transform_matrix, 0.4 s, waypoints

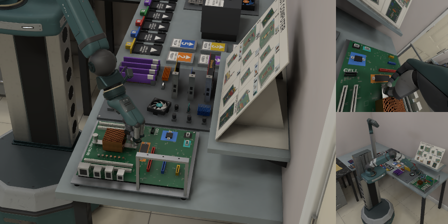R 495 533 57, 0 0 -100, 65 76 0, 7, tips 15 30 125, 15 61 126, 7 45 70. Base. Camera 1637 797 1040, -79 -11 -60, -16 99 2
matrix: -0.761 0.648 0.002 0.495 0.648 0.761 0.001 0.533 -0.001 0.002 -1.000 0.057; gripper: 0.007; thumb: 0.015 0.030 0.125; index: 0.015 0.061 0.126; middle: 0.007 0.045 0.070
base: 0.000 0.000 0.000

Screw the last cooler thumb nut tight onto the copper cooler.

matrix: -0.761 0.649 0.001 0.495 0.649 0.761 0.001 0.533 0.000 0.002 -1.000 0.057; gripper: 0.004; thumb: 0.003 0.034 0.125; index: 0.028 0.058 0.126; middle: 0.007 0.045 0.069
